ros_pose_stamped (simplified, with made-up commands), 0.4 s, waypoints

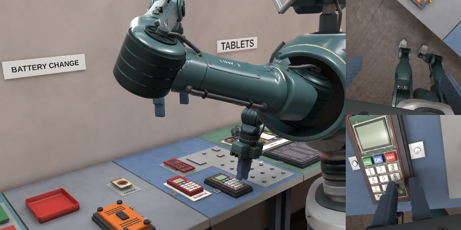R 288 -214 868, 13 11 -99, -43 -89 -16, 18. L 328 202 1211, -1 -1 -100, 0 -100 1, 110. Base. Camera -45 920 1401, 45 -86 -26, -89 -45 -4
right_pose: {position: {x: 0.2884, y: -0.2141, z: 0.8676}, orientation: {x: -0.970, y: 0.226, z: -0.052, w: 0.069}}
right_gripper: {position: 0.0176}
left_pose: {position: {x: 0.3276, y: 0.2020, z: 1.2106}, orientation: {x: 1.000, y: -0.001, z: -0.003, w: 0.003}}
left_gripper: {position: 0.1100}
base: {forward: 0.0000, left: 0.0000, turn_left: 0.000}

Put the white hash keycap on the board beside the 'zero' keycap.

right_pose: {position: {x: 0.2781, y: -0.3724, z: 0.8689}, orientation: {x: -0.974, y: 0.227, z: -0.013, w: 0.019}}
right_gripper: {position: 0.0207}
left_pose: {position: {x: 0.3274, y: 0.2018, z: 1.2107}, orientation: {x: 1.000, y: -0.001, z: -0.003, w: 0.003}}
base: {forward: 0.0000, left: 0.0001, turn_left: 0.000}
